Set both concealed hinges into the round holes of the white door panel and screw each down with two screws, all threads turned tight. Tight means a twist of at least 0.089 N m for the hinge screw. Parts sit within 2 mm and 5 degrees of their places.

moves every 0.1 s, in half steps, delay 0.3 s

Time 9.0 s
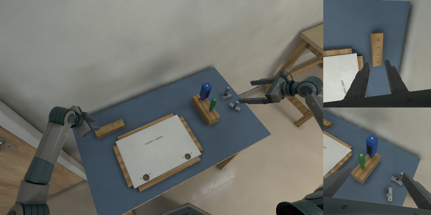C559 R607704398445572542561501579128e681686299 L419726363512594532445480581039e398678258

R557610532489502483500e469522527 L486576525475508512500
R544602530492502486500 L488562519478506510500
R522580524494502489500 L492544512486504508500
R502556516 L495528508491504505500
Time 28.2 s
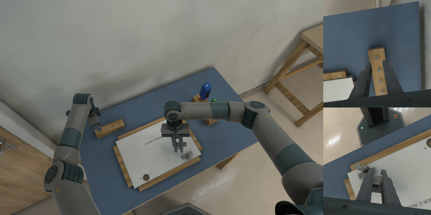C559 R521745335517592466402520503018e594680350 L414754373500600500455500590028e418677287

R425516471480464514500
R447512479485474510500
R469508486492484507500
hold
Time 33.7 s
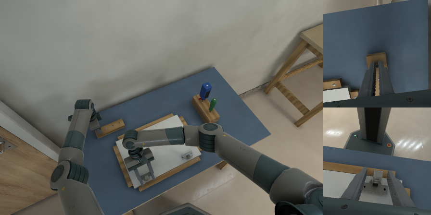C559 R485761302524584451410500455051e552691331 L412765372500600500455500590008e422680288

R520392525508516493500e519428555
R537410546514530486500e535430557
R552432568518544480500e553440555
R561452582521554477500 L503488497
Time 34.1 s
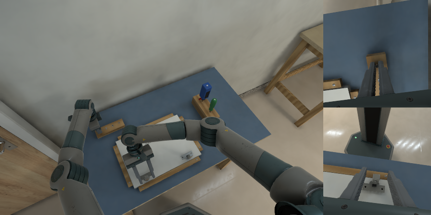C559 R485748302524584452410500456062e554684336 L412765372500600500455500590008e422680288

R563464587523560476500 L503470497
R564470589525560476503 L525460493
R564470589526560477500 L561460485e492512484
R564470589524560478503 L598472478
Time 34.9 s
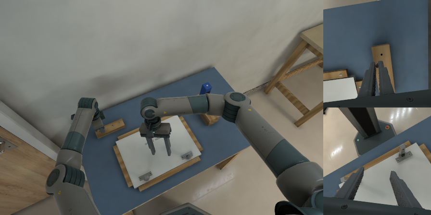C559 R503729329519591462406528520066e576666354 L420759370500600500455499590008e419681284

R564468589522564485500 L637494472
R564468589522564485503 L637494472e545534513
R564470589520564486500 L637494472
R562470590521564488500 L636494470
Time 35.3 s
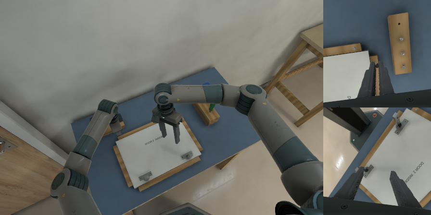C559 R513725343516593467422532554066e589660358 L441757366499600500455499589008e421687283

R564470589519564488500 L635494472
R562468590520566490500 L635494472
R562470590518566491500 L636494470
R561470588519566493500 L636494470e574526525
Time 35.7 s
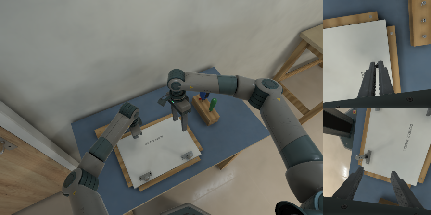C559 R525719362512596475457528586069e600654360 L468757360500600500455500589008e429693285

R561468588519566493500 L634494470e572514531
R561468588518566495503 L635494472e569502536
R562468590518568495500 L632494471
R562468590516568498500 L634494470e575494540
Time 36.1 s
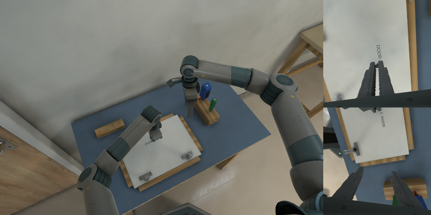C559 R536714378508598482497519598069e610648360 L493756356500600500455500589008e440697289

R561470588516568498500 L634494469e577490539
R561470588515566501500 L629494468
R559470589515566501500 L621494463
R555480584513564501507 L598494459e562500517
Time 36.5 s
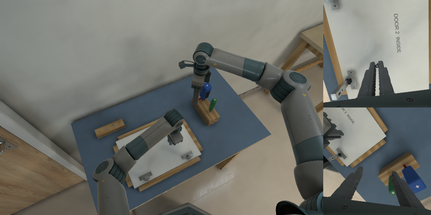C559 R548708395505599489538509592072e618644360 L517755351500600500455500589008e453698295

R549498573511558502500 L561496458e530494512
R537516552509544501508 L529498463e505490509
R520532531506526500500
R507532512
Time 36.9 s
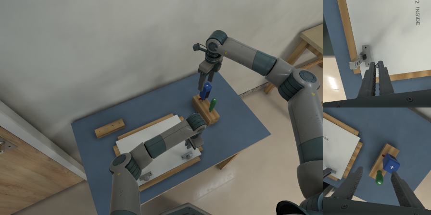C559 R559704411501600496572502569077e623641359 L539755345499600500455500589008e467697300

R501520502
hold
hold
hold
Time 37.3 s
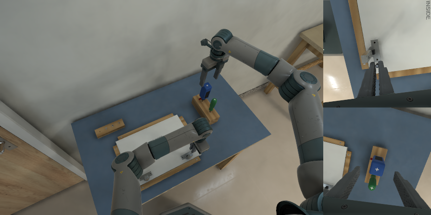C559 R564709419500600499585500553085e624643359 L543755340500600500455500589008e468696301

hold
hold
hold
L495500498
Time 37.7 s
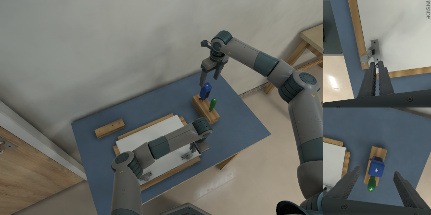C559 R564709419500600500585500553085e624643358 L543755340500600500455500589008e468696301

R496498495
hold
hold
L499498496
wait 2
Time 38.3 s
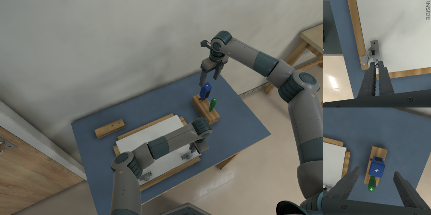C559 R564710419500600500585500553085e624644359 L542755341500600500455500590008e467696301

L501510497
L501524497
L503534497
L501538497
L501534497502500499500
L501528497
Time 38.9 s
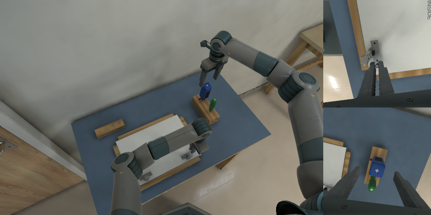C559 R564710419500600500585500553085e624644359 L542757340500600500455500590008e468697300

L499518498
L499512498
L499508498
L499506498
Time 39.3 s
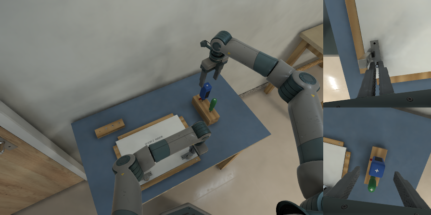C559 R564710419500600500585500553085e624644359 L543763340500600500455500590008e468699299

hold
L499500496
hold
hold
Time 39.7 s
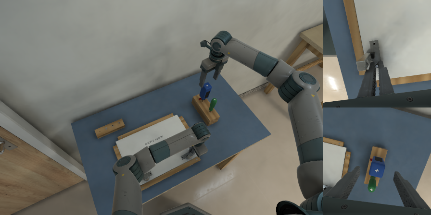C559 R564710419500600500585500553085e624644359 L543765341500600500455500590008e469700298

hold
L499498498500500500512
hold
hold
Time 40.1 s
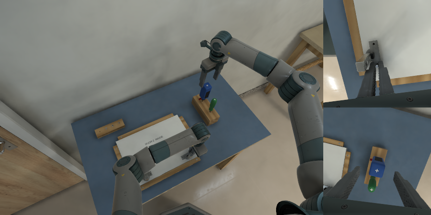C559 R564710419500600500585500553085e624644359 L543766340500600500455500590008e469700298

hold
L499492498
L499476498
L491460510
L473456540
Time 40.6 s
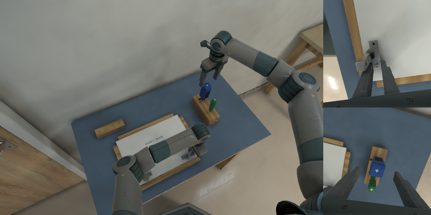C559 R564710419500600500585500553085e624644359 L543766340500600500455500590020e469700298

L452460570500500500503
L431470588
L414476590e471462520
L400484581
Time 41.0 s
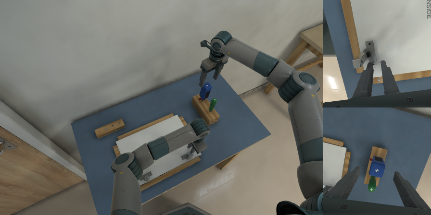C559 R564710418500600500585500553085e624644359 L540760345500600500456500590021e468697300

R500496496 L390488570
L382492560
L378494555
L378496551
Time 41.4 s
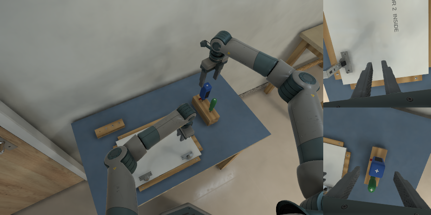C559 R563710419500600500585500553085e624644359 L525756361500600500455500590023e462690304

L377498549
L375496549
L377496549
L375496549
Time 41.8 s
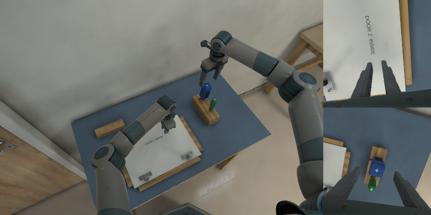C559 R564710419500600500585500553085e625643358 L506756370500600500456500590023e452685304

L377496547
L373500544
L372500536503500501503
L370504524
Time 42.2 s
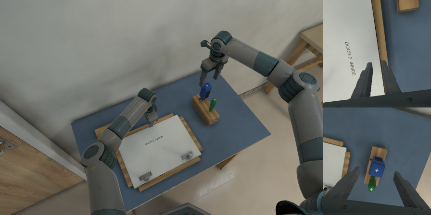C559 R564710419500600500585500553085e625643358 L482755380500600500456500590023e444679304

L371506510
L378510499500500500500
L391512490
L417510484e488504492
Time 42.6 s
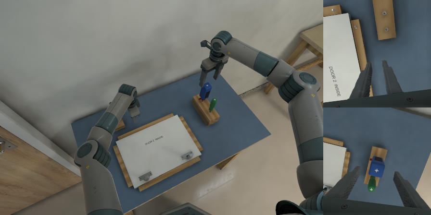C559 R564710419500600500585500553085e625643358 L459756387500600500455500590026e440675304

L446506486
L472504489
hold
hold
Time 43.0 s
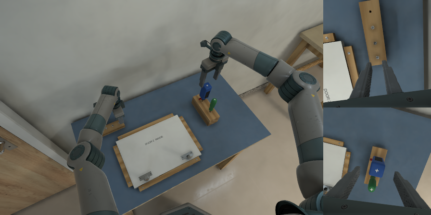C559 R564710419500600500585500553085e625644358 L442758386501600500455500590026e435673302

hold
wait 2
L502496495
hold
L502496495
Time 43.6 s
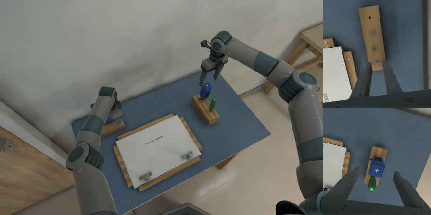C559 R564710419500600500585500553085e625644358 L439759385500600500455500590026e434674301

hold
hold
L499510498
L499522498
L499532498
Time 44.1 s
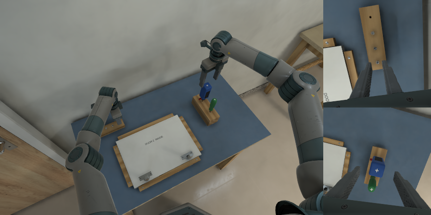C559 R564710419500600500585500553085e625644358 L439759385500600500456500590026e434674301

L499530496
L499520496
hold
hold
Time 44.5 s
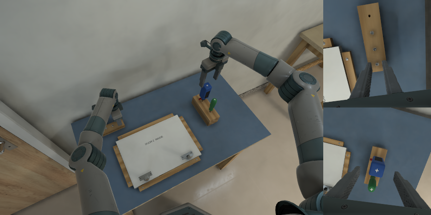C559 R564710419500600500585500553085e625644358 L439763386500600500456500590026e436675302

hold
L500498496502500499474
hold
hold
hold
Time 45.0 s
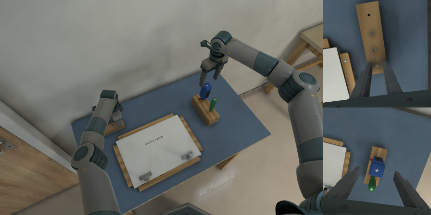C559 R564710419500600500585500553085e625644358 L439765385500600500456500590026e438676302

L500494496
L500480496
L506464493
L531460480
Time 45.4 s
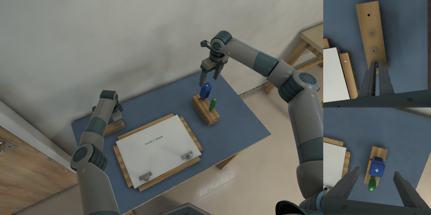C559 R564710419500600500585500553085e625644358 L439765385500600501456500590008e437676301

L560464462
L589478447
L604486437
L612492434
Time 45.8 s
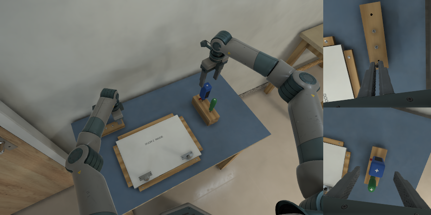C559 R564710419500600500585500553085e625644358 L442760384500600501456499590008e434675300

R499498498 L614494435
L614494433
L614494433
L614494433
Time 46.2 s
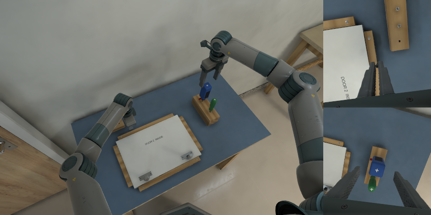C559 R564709418500600500585500553085e625644358 L457758375500600501456499590008e428679294

L614494433e533532502
L616494433e540534504
L614494435498500501500e548534508
L613494436
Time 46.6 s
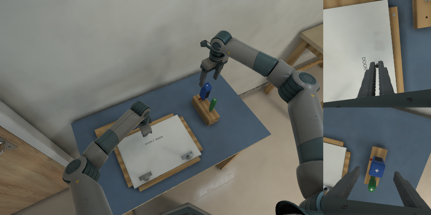C559 R564710419500600500585500553085e624644358 L480757362500600501455499590008e430684292

L613494436
L612494434
L612494434
L607494438
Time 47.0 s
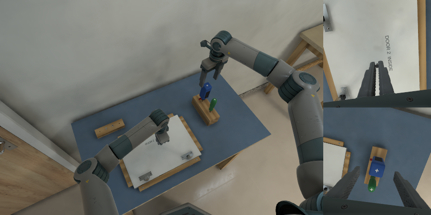C559 R564709419500600500585500553085e624644358 L498756352500600501455499590008e437690293

L596494444
L575496455
L554496467
L529496480
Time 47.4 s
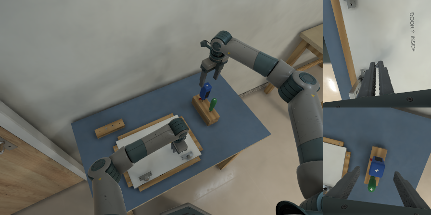C559 R564710419500600500585500553085e624644358 L518755341499600501455499589008e447695295

hold
hold
hold
hold
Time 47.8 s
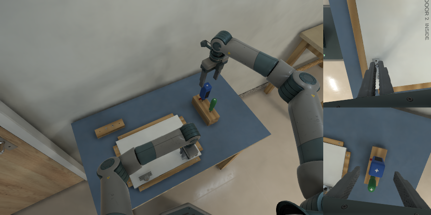C559 R564710419500600500585500553085e624644359 L530755335500600500455499589008e455697296

hold
L497500499
hold
hold
L497498497
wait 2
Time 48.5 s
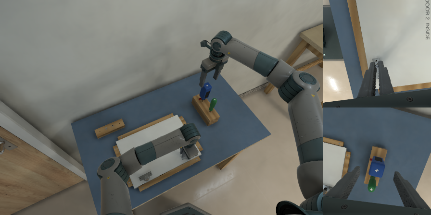C559 R564710419500600500585500553085e624644359 L530755335500600500455500590008e455697296

L499498498
L501506497
L506520498
L507532497
L506538498
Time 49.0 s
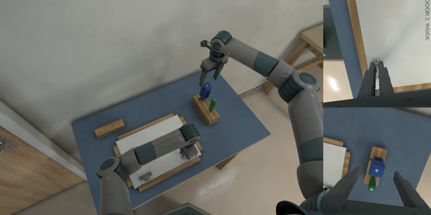C559 R564710419500600500585500553085e624644359 L529755335500600500455500589008e454697296

L503534497
L501528497
L501520497
L499514498
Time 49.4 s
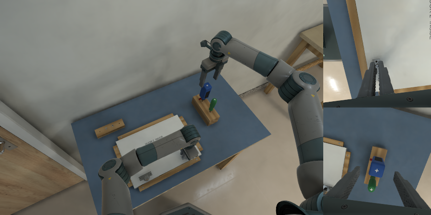C559 R564710419500600500585500553085e624644359 L531760335500600500455500590008e456699295

L499510496
L499508496
hold
L497502499
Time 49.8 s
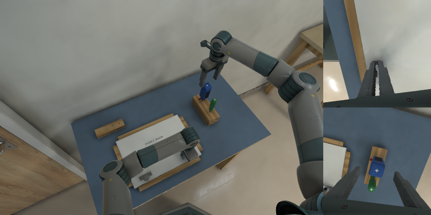C559 R564710419500600500585500553085e624644359 L531764335500600500455500590008e456701294

hold
hold
hold
L499496498500500500512
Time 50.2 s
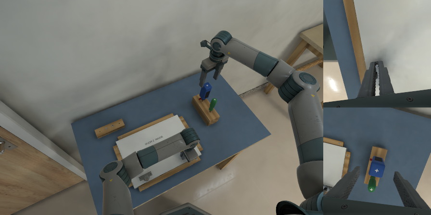C559 R564710419500600500585500553085e624644359 L531766334500600500455500590008e456701293

hold
hold
hold
L499490496
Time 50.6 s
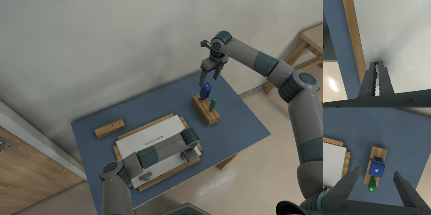C559 R564710419500600500585500553085e624644359 L531766335500600500455500590013e456701293

L497472497
L477460507e482488503
L439464521
L404474534
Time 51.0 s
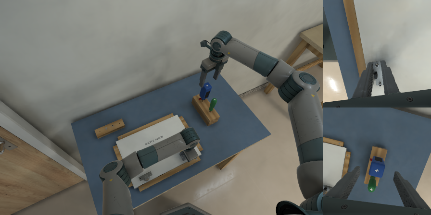C559 R564710419500600500585500553085e624644359 L531765334500600500455500590020e456701293

L381484543
L374488546
L372490546
L372490546
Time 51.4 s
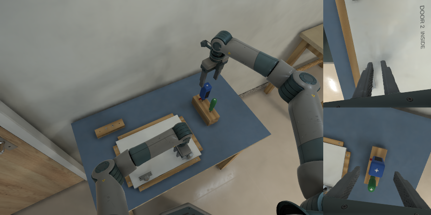C559 R564710419500600500585500553085e624644359 L520759339500600500456500590020e450698293

L372492546
L372490546
L372492546
L370490547502498499503
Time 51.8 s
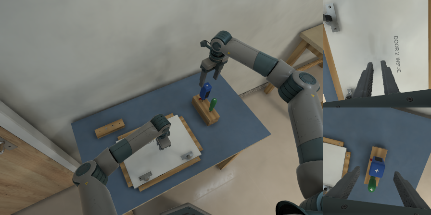C559 R564710419500600500585500553085e624644358 L500758347500600500455500590020e436692290

L370490547
L373492548
L374494552
L378498555
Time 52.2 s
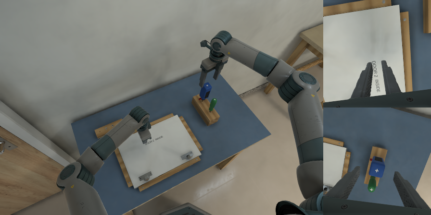C559 R564710419500600500585500553085e624644358 L474757357500600500455500589023e425685288

L377502559
L385504563501500502503
L392508565
L411508557
